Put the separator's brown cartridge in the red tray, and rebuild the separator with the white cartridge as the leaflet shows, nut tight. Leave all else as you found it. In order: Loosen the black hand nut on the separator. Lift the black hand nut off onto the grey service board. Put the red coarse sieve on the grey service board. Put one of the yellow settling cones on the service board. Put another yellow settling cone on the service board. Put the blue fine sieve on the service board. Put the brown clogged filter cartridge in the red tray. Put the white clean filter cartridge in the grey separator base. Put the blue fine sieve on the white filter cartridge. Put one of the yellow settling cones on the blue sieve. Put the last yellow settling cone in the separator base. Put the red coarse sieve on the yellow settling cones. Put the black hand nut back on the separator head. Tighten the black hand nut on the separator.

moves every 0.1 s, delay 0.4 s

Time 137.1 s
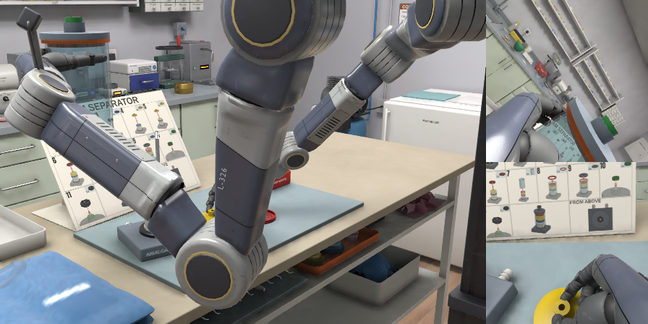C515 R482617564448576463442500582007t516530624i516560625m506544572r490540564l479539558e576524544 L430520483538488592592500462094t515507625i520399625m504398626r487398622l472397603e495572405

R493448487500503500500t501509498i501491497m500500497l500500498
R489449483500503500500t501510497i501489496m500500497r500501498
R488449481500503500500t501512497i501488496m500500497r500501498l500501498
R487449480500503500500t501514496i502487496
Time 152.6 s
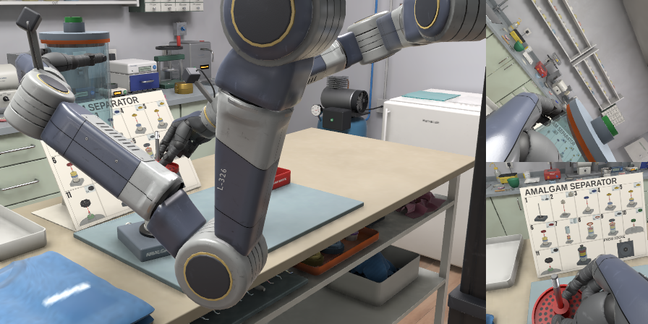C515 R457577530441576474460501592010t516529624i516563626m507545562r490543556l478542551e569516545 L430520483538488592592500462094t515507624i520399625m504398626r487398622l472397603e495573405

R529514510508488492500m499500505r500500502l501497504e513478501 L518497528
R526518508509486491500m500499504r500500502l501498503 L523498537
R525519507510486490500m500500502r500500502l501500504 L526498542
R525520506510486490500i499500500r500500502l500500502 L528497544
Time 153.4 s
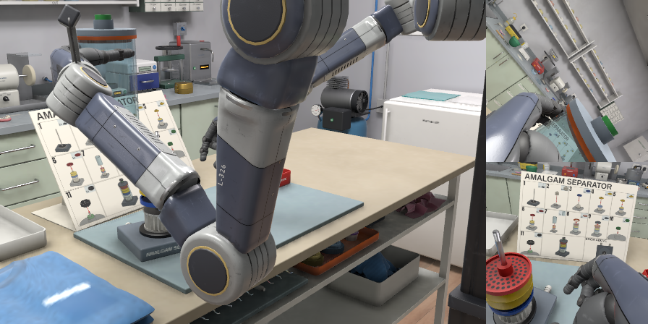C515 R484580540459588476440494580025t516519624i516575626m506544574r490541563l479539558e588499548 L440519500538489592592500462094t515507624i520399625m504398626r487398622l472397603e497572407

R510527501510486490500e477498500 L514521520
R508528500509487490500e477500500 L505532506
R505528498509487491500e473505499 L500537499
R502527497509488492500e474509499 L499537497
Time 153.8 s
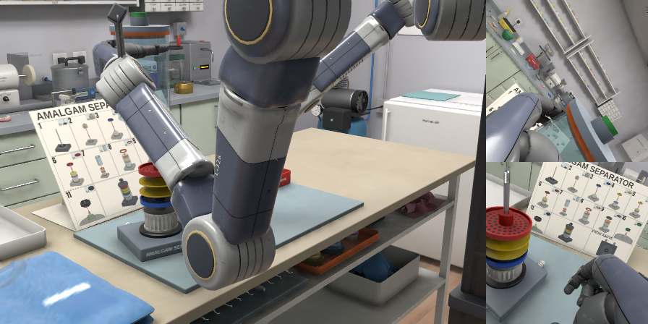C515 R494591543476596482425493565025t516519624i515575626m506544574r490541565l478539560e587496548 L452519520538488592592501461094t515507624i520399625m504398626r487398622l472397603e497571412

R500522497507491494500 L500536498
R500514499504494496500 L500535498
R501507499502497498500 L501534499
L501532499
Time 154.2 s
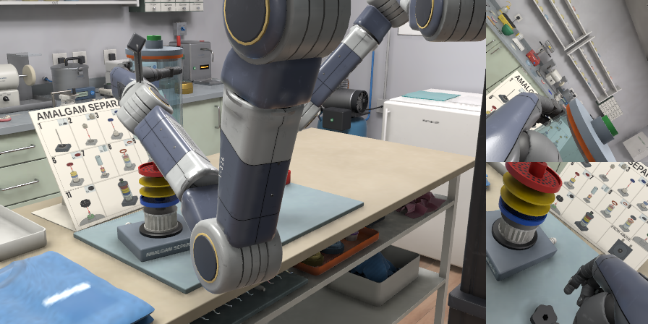C515 R498602544491599491413496550025t516519624i515575626m506544574r490541566l479539560e577496548 L456530526538488592592501461094t515507624i520399625m504398626r487398622l472397603e499573409

L501533498
L501532498
L501525498
L501518499
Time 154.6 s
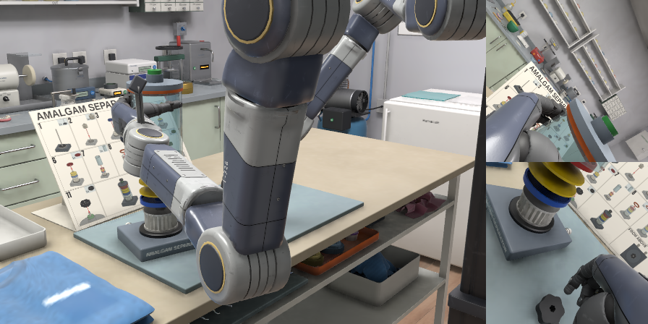C515 R498611544500600500408500538025t516519624i515575626m506544574r490541566l479539560e571499547 L455548526538488592592501462094t515507624i520399625m504398626r487398622l472397603e502573405

L501509499
hold
hold
hold
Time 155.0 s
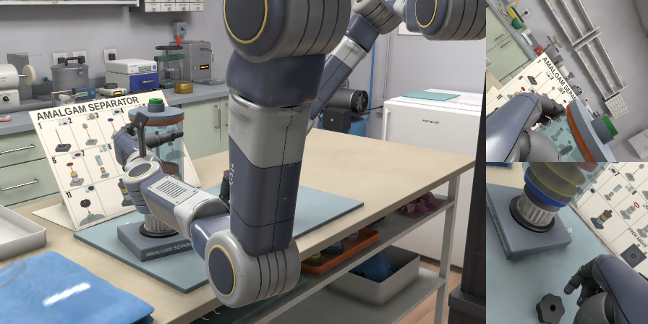C515 R498611544500600500408500538025t516519624i515575626m506544574r490541566l479539560e571500547 L455562525538488592592501462094t514507624i520399625m504398626r487398622l472397603e504574405

hold
R500499498
hold
R500500498
hold
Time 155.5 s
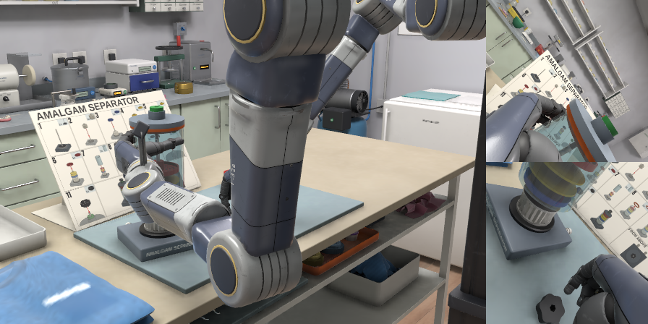C515 R498611544500600500408500538025t516519624i515575626m506544574r490541566l479539560e571500547 L455565526538488592592501462094t514507624i520399625m504398626r487398622l472397603e505574405

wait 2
Rt499499500i500501500m500500501
Rt499493501i501509501m500501510
Rt499482501i504519501m499513534
Rt500474499i507525499m497543548
Rt501476497i507519498m500557539
Rt501484498i505513498m501545518
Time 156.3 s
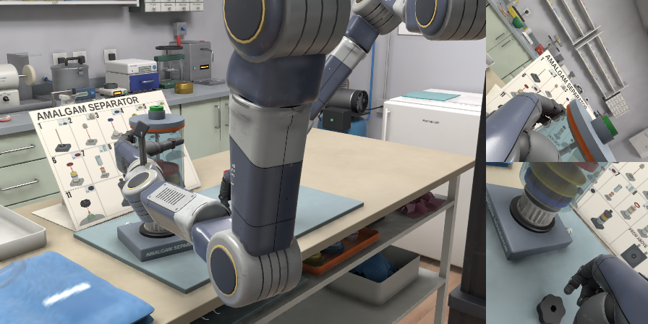C515 R498611544500600500408500538025t515519624i515575626m506544574r490541566l479539560e571500547 L455565526538488592592501462094t514507624i520399625m504398626r487398622l472397603e505574405

Rm502525502
Rt500498500m501511500
Rm501506499
hold
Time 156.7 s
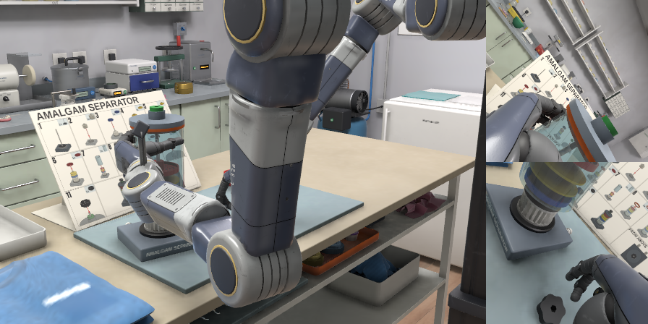C515 R498611544500600500408500538079t515495624i521600626m504579623r490541566l479539560e571500547 L455565526538488592592501462094t514507624i520399625m504398626r487398622l472397603e505574405

Rt500508501i500488501m500491499 L500500498t503464502m500513501
Rt500511501i500485501m500488500 L500504498500500499500
Rt500512501i500486501m500487501 L500507498
Rt500513500i500489500m500487500 L501508498
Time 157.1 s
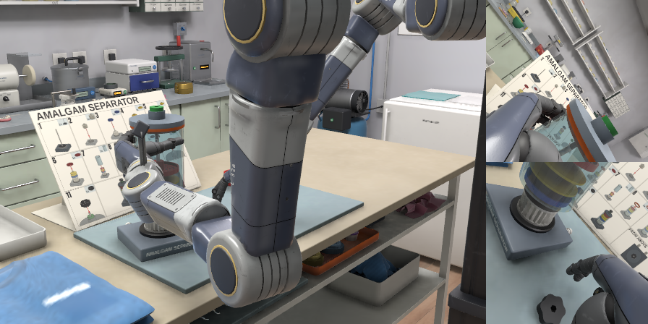C515 R498611544500600500408500538096t515488623i523606624m506606626r490541566l479539560e571500547 L455565526538488592592501462094t514507624i520399625m504398626r487398622l472397603e505574405

Rt500513500i500490500m500488500 L501505499
Rt500502500i501500500m500499500 L500501499
Rt500507500i500497500m500497500r500500499l500500499
Rt499500500i501500500m500499500r500499500
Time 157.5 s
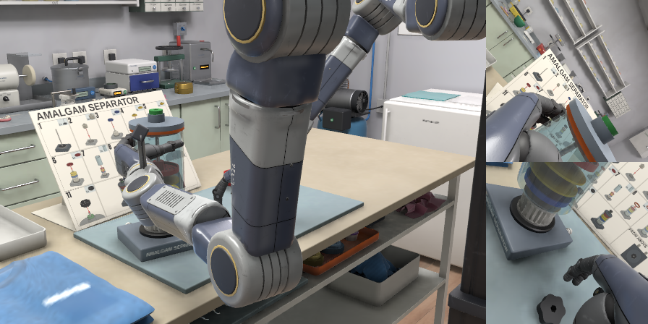C515 R498611544500600500408500538080t515498624i523591625m506595625r490541566l479539560e571500547 L455567525538488592592500462094t515507625i520399625m503398626r487398622l472397603e505574405

Rt500507500i500495500m500495500
Rt500510499i500494499m500494499r500500498l501501498
Rt500502500i500499500m500499500r500500501l501500500
Rt500506500i500496500m500496500r500500499l501500500 L501502499501500500500
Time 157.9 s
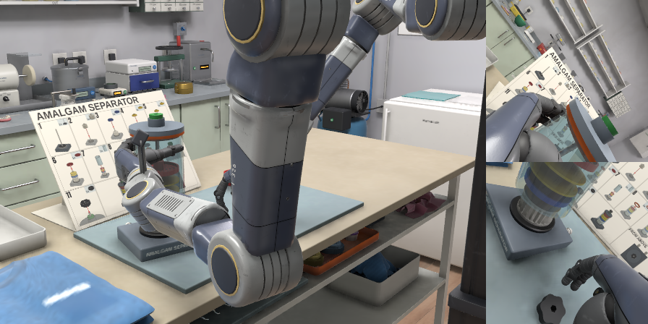C515 R498611544500600500408500538064t515507624i524586626m506587625r490541566l478539560e571500547 L455568525538488592592500462094t515507625i520399625m503398626r487398622l472397603e505573405

Rt500496500i500502500m500500501r500500502l500500501 L501508499
R500499499r500500501l500500501 L501513498
Ri500502500 L500515498
Rm500501500 L501515499501500501500t501464502r501507501
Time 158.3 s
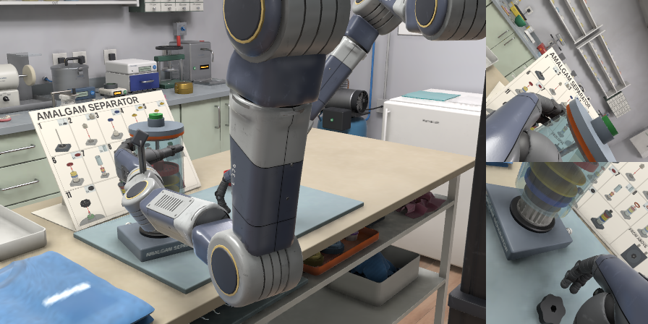C515 R498611544500600500408500538049t515516624i524580625m506581625r490540564l479539558e571500547 L455568525538488592592500462094t515507625i520399625m503398626r487398622l472397603e505573405

L500512499
L501509499
L501507498
L501506498
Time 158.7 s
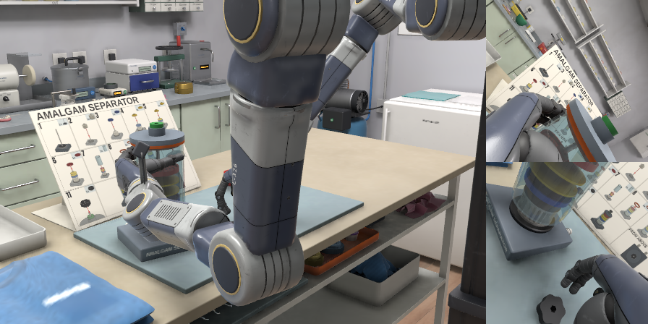C515 R498611544500600500408500538053t515513624i524581625m506581626r490540566l479539560e571500547 L455574525538488592592500461094t515507625i520399625m503398626r487398622l472397603e505573406

L500505498
L500503498501500499500
hold
hold
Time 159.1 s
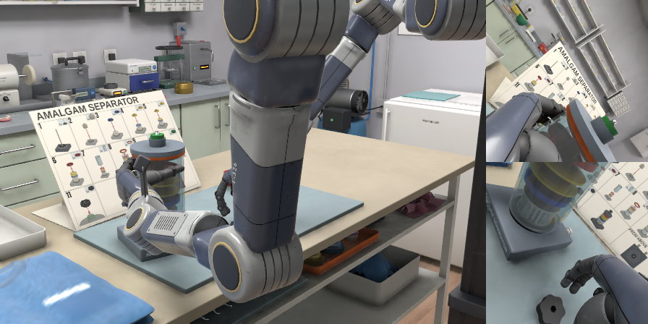C515 R498611544500600500408500538054t515512624i524581625m506581626r490540566l479539560e571500547 L455579525538487592592501462094t514507624i520399625m503398626r487398622l472397603e505573408

hold
Re504503501 Lt501470502i500514502m501512500r500506501l500499500
Re510512501 Lt501474502i500512502m502510500
Re515517501 Lt501477503i500510502r500505501
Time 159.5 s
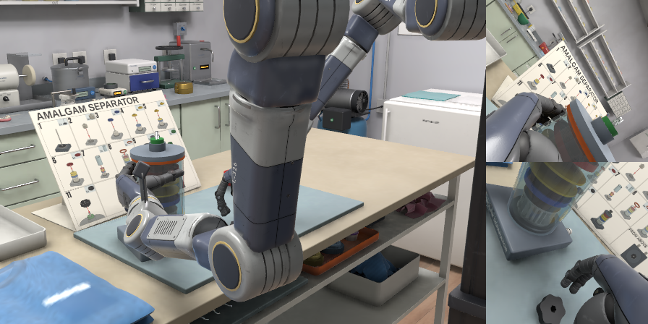C515 R498611544500600500408500538054t515512624i524581625m506581626r490540566l479539560e571500547 L455581525538487591592501462094t514507624i520399626m503398626r487398622l472397603e505573408

Re519517501 Lt502478503i500509502m501508501l500502501
Re520520500 Lt502480503i500508502m501507501
Re519523498 Lt502481503i500507502r500504501l500502501
Re520525496 Ll500502501
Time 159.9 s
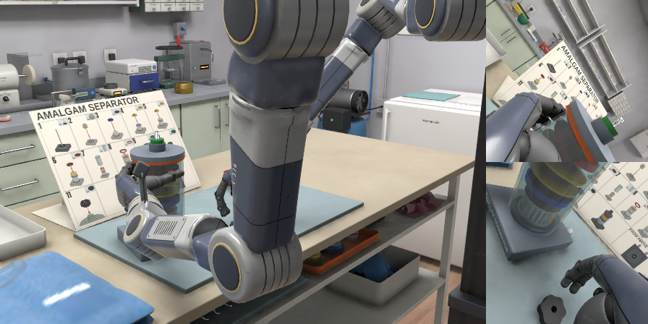C515 R498611544500600500408500538054t515512624i524581625m506581626r490540566l479539560e574502548 L455581525538487592592501462094t514508624i520399625m504398626r487399622l472397603e505573408

Re520527494 Lt502482503l500502501
Re519529492 Lt502483503
Re519532489 Li501506501
Re518535486
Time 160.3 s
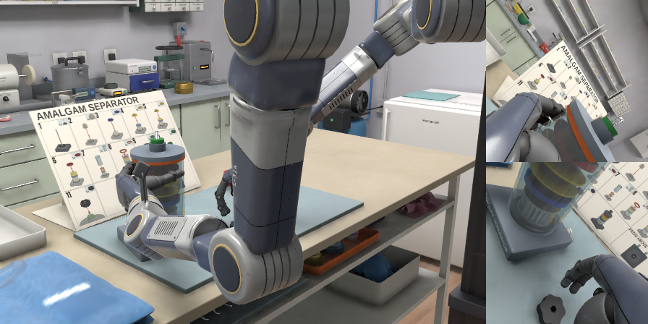C515 R498611544500600500408500538054t515512624i524581625m506581626r490540566l479539560e583511548 L455581525538487592592501462095t514508624i520399625m504398626r487398622l473401605e505574408

Re516536483 Lm501506500r501503501l499501500
Re514537480
R500499498e511537476 Ll499500500
Re507538473 Lr500502500l499499500
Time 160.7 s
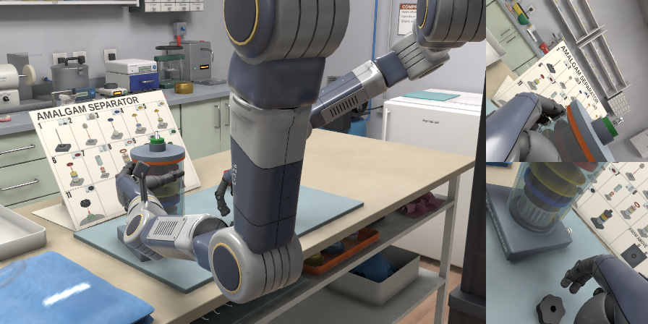C515 R498611544500600500408500538054t515512624i524581625m506581626r490540566l479539560e592523544 L455581525538487591592501462095t514509624i520399626m504398626r487399622l473403606e505574408

Re504537471
Re500536469
Re497534467
Re493531466 Lt503483503i500506502r501504501
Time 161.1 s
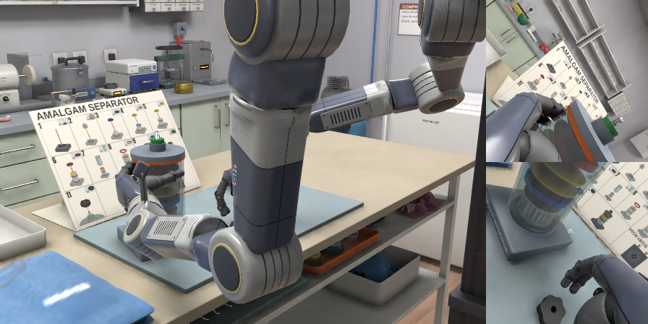C515 R498611544500600499408500538054t515512624i524581625m506581626r490540566l479539560e599539535 L455581525538487592592501462095t514509624i521399625m504398626r487399622l473404606e505574408

Re489528466
R500503498t500506500i500495500m500495500e489522471 L500500499t502491502i500504501m500504501r500502500
R500511497e492512483 Lt500499500i500501500m500501500r499500500
R500516498i500495500m500494500 L501499499t499501500i500499500m500499500r500498500l500499499
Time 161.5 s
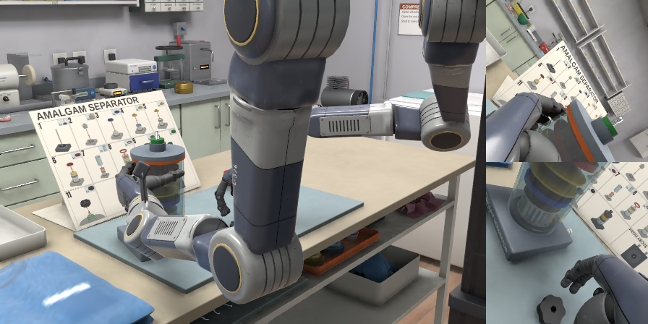C515 R498611544500600500408500538054t515512624i524581625m506581626r490540566l479539560e600555521 L455581525538487591592501462095t514508624i521399625m504398626r487398622l472402606e505574408

R500517499t500504500i500495500m500494500 Lt499502500i500497500m500497500r500497500l500498499
R500512498t500503500i500495500m500494500 Lt500503499i500496499m500496499r500496500l500496498
R500505499t500503500i500495500m500494500 Lt501506498i500493497m500492497r500493498l500492496
Rt500503500i500495500m500500499 L500500498499500500500t501509496i501488494m500492496r500492497l501493496
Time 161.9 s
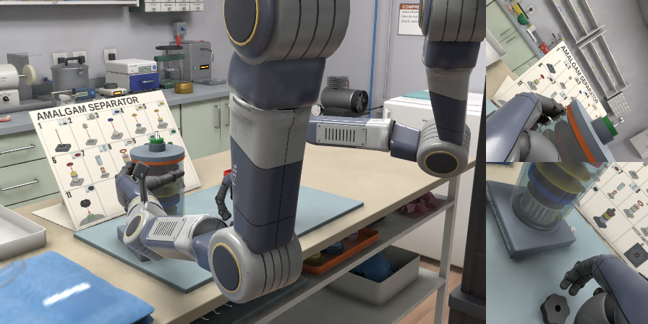C515 R498613543500600500408500538047t515516624i524578625m506578626r490540566l479539560e596564509 L455581525538486591592501462096t515509624i521398625m504397626r487398621l472402606e505574408

Rt500499500i500497500 L499500498497500500500t501507497i501491495m500495497r501494497
Rt500505500m500497499r500500499l500500499 L499499498497500500500l500496497
Rt500510499i499496499m500493499r500500497l500500497 Li500496498l499496497
Rt500508499i499497499m500495499l501500497 Li500497498
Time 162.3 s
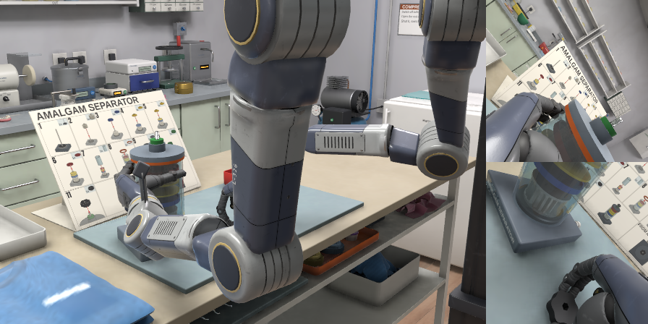C515 R498619544500600500408500538037t515519624i524572626m506571626r490540566l479539560e596565508 L455581525538486591592501462096t514514622i520393624m504391624r487392621l472397603e505574408

Rt501508499i499496499m500496499r500500497 Ll499497498
R501495499t501509498i499495499m500495499r500500497l501501497 Lt500499499
R501487499t501510498 Lt500499500
R500477499500497500500r500500497 Ll499497498
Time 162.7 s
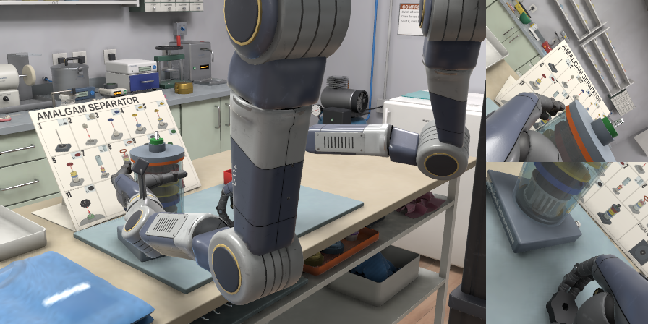C515 R498619544500600500408500538036t515520625i524571626m506571625r490540565l479539559e596565508 L455581525538489592592500462096t515519620i521389622m504388622r488387618l473394601e505574407

R500469499500491500500t500510498r500500497l500500498
R500464498500485500500m500495498l500500498
R500461498500483500500t500511498m500494498r500501497l500500498
R499461498500482500500t500512498i499494499l500501498e501477530
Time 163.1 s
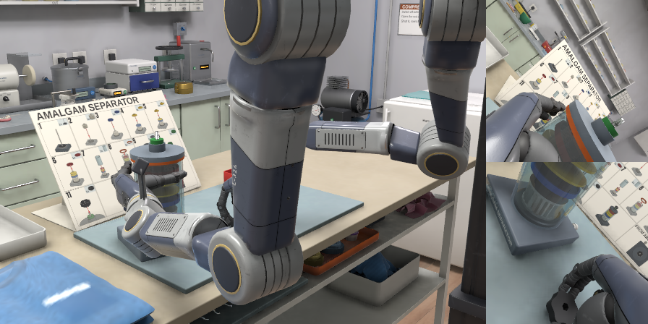C515 R498615544500600500407500538035t516520624i524571625m506570625r490540561l479540555e596565508 L455581525538489592592500462096t515518620i521390622m504388622r488387618l472392600e505574407

R498461498500482500500t501514497i499493498m500493498 Ll500501500
R496461498499482500500t501515497r499501499
R493462496499483500500l500501499
R491463496500483500500r499502499
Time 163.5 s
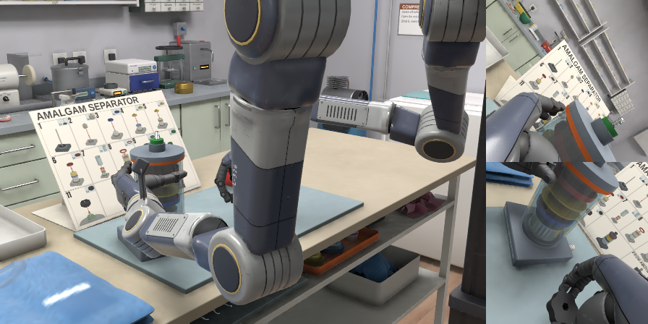C515 R498599543500600500401500517035t515520624i524571625m506570625r490540558l479540552e597559517 L455581525538489592592500462096t515518620i521390622m504388622r488387618l472389598e505574407

R490463495500482500500
R489463495500482500500e480473522
R488463494500483500500
R487464494500483500500
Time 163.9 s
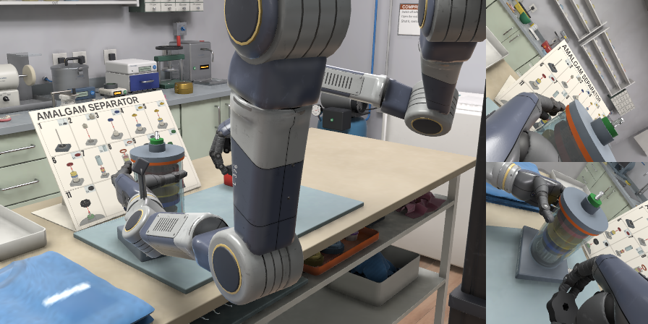C515 R495583543500600500401500490035t515521624i523571625m506570625r490541556l478541551e595549528 L455581525538489592592500462096t515518620i521390622m504388622r488387618l472391598e505574407

R485466494500482500500
R483469493500482500500
R480475491500483500500
R476482489500483500500
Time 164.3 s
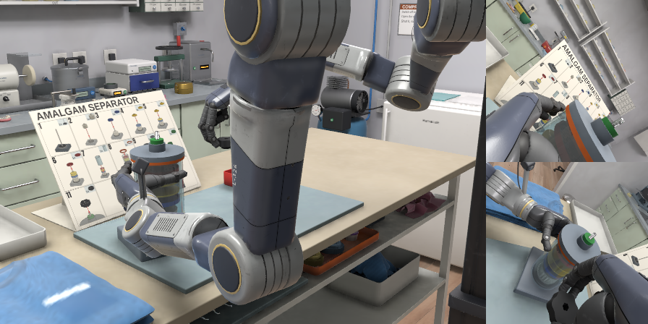C515 R490567541500600500407500464035t515521624i523571625m506570625r490543556l478542551e587538537 L455581525538489592592500462096t515518620i521390622m504388622r488387618l472390598e505574407

R472488488500483500500
R469494488500483500500e457480496
R467499487500482500500e454480491
R466501486500483500500e451482485
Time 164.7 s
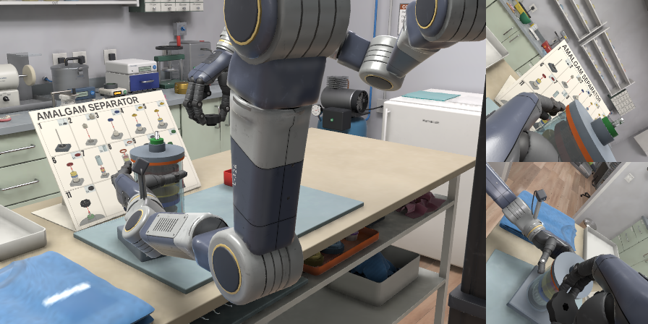C515 R482555538500600500420500440035t515521624i523570625m506570625r490543556l478542551e574529542 L455581525538489592592500462096t515518620i521390622m504388622r488387618l472390598e505574407

R467502486500484500500e451482480
R472501489501487500500
R481500492501491501500
R490500495500494501500
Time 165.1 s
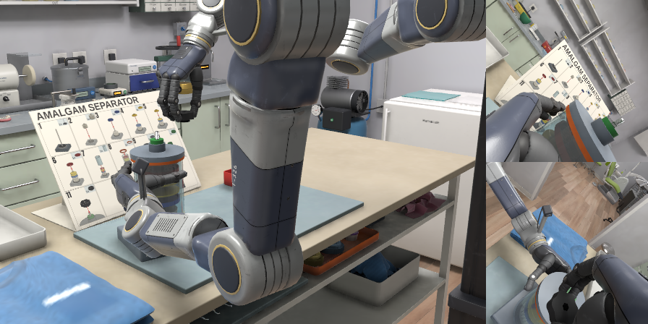C515 R468553533500600500439500421035t515521624i523570625m506570625r490543556l478542551e556520540 L455581525538489592592500462096t515518620i521390622m504388622r488387618l472390598e505574407

hold
R501499499
hold
hold
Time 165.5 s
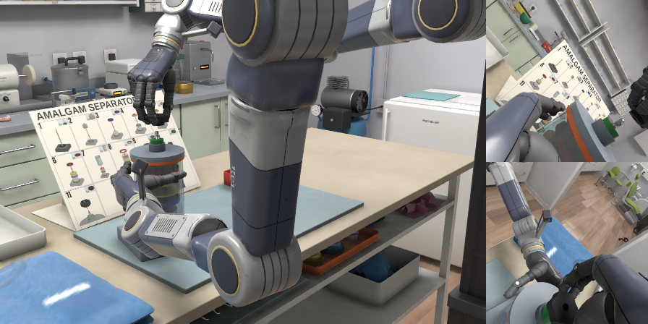C515 R457554529500600500453500412035t515521624i523570625m506570625r490543556l478542551e538513532 L454581525538489592592500462096t515518620i521390622m504388622r488387618l472390598e505574407

Rt500515497i500494499m500492497
hold
L501500500
hold
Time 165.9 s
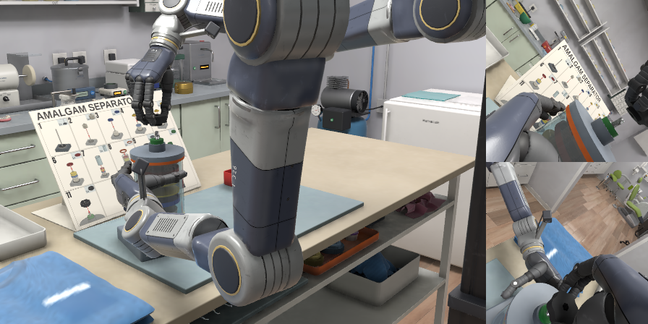C515 R456554529500600500455500411035t515521624i523570625m506570625r490543556l478542551e536513531 L455581525538489592592500462096t515518620i521390622m504388622r488387618l472390598e505574407

hold
hold
R501503499
R501507498
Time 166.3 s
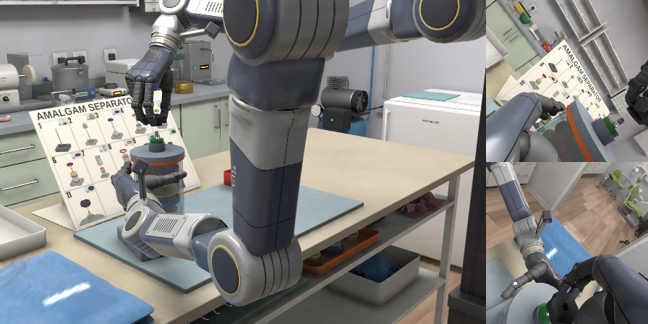C515 R456554529500600500455500411034t515521624i524570625m506570625r490543556l478542551e537513531 L455581525538489592592500462096t515518620i521390622m504388622r488387618l472390598e505574407

R501507498
R501505499
R502505499
R502506498
R502506499
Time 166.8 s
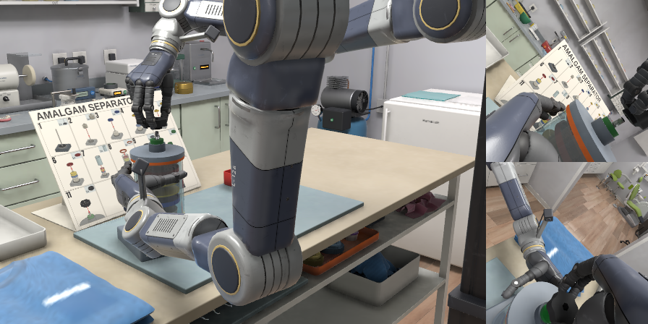C515 R456556529500600500455500411034t515521624i524570625m506570625r490543556l478542551e536514531 L455581525538489592592500462096t515518620i521390622m504388622r488387618l472390598e505574407

R501504499
R501502499t502515497
hold
hold
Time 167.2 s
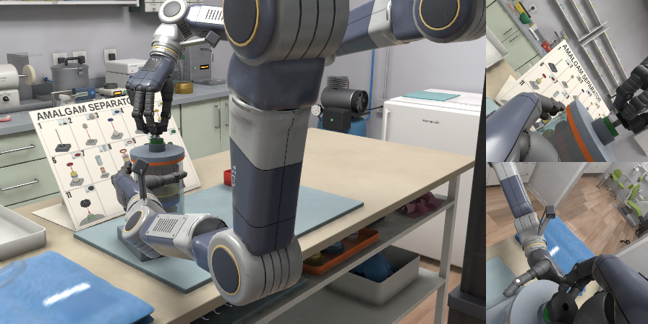C515 R456559529500600500455500411034t515521624i524570625m506570625r490543556l478542551e537515530 L455581525538489592592500462096t515518620i521390622m504388622r488387618l472390598e505574407

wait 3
R503499499
hold
hold
R502499499500516499500
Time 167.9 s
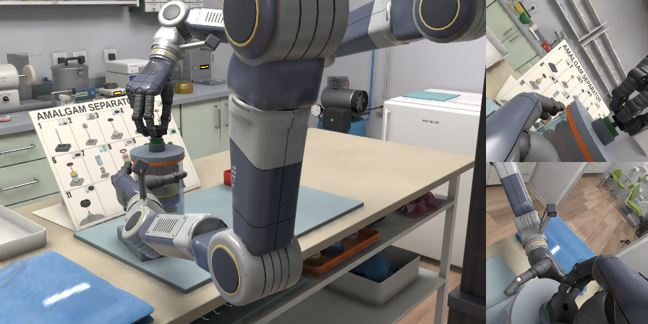C515 R456560529500600500455500411034t515521624i524570625m506570625r490543556l478542551e537516530 L455581525538489592592500462096t515518620i521390622m504388622r488387618l472390598e505574407

R502499499500533500500e534517519
R503499499500541501500
R503499499500544500500
R502499499500546500500t504514497i498493499m499491497
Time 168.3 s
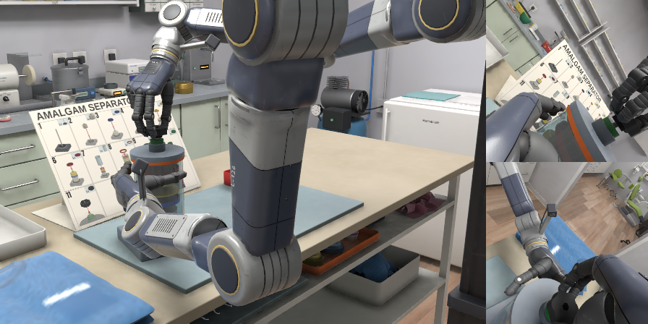C515 R456560529500600500452500412034t515521624i524570625m506570625r490543556l478542551e537516530 L454581525538489592592500462096t515518620i521390622m504388622r488387618l472390598e505574407

R502499499500546500500
R502499498500545500500
R502499498500545500500
R502499498500545500500
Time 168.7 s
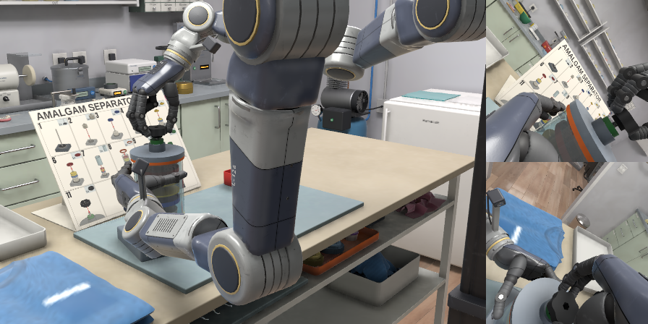C515 R456560529501600500410500456034t514522624i525571625m506571625r490543556l478542551e552523538 L455581525538489592592500462096t515518620i521390622m504388622r488387618l472390598e505574407

R502500498501547500500
R502499498501549499500
R501499498500550499500
R501499498500550499500t500512498i499491498
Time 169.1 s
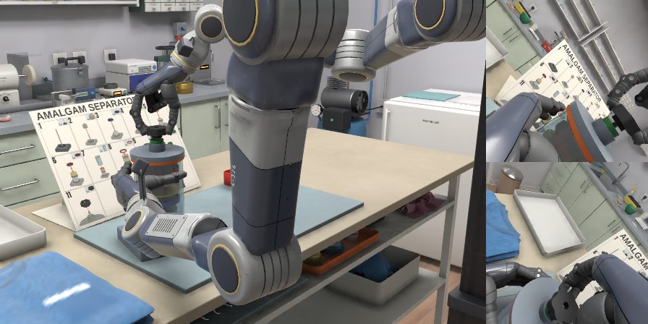C515 R456560529500600499403500522034t516522624i524572626m505571625r490543556l478542551e558525540 L455581525538489592592500462096t515518620i521390622m504388622r488387618l472390598e505574407

R501499498501550499500e458492474
R501499498501549499500
R502499498501549499500
R502499498500546499500e463488465
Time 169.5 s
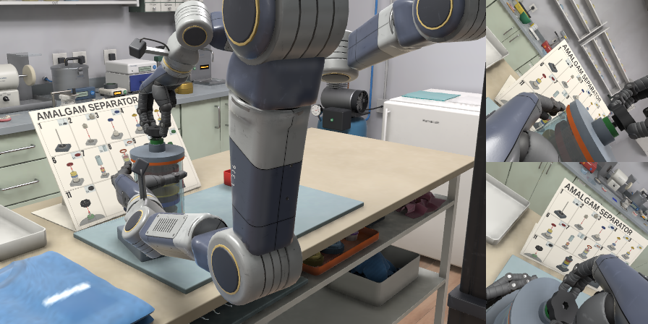C515 R456560529499600499435500576034t517522624i524572626m505571625r490543556l478542551e548524535 L455581525538489592592500462096t515518620i521390622m504388622r488387618l472390598e505574407

R502499498500529499500
R502499498500511499500
hold
hold
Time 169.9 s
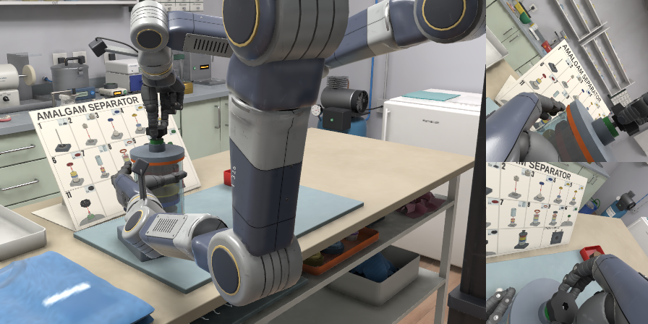C515 R456560529499600500511500599034t516521624i524571625m505570625r490543556l478542551e531522523 L455581525538489592592500462096t515518620i521390622m504388622r488387618l472390598e505574407

R502499498500498500500t500511498i499495499m501494498
R502499499501492500500t500504500i500498500m500498500
R502499499500474500500t500499500i500501500m500501500
R502499500500455500500t499498500i500502500m499502500e534508533
